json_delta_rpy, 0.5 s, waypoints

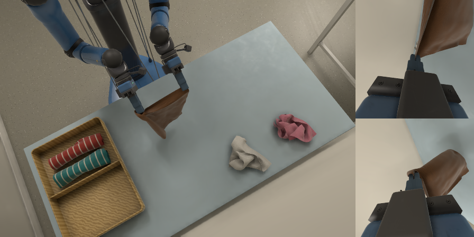R 512 -97 303, 87 0 -50, -48 26 -84, 2. L 514 105 303, 87 -1 -50, -50 1 -87, 2. Base. Camera 932 -107 1318, -29 12 -95, 49 87 -4

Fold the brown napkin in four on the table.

{"right": {"position": {"x": 9.5, "y": 6.7, "z": -40.4}, "rotation": {"roll": -0.3, "pitch": 0.0, "yaw": -0.1}}, "left": {"position": {"x": 14.8, "y": -26.7, "z": 43.3}, "rotation": {"roll": -0.1, "pitch": -0.1, "yaw": 0.2}, "grip": 0.00}}
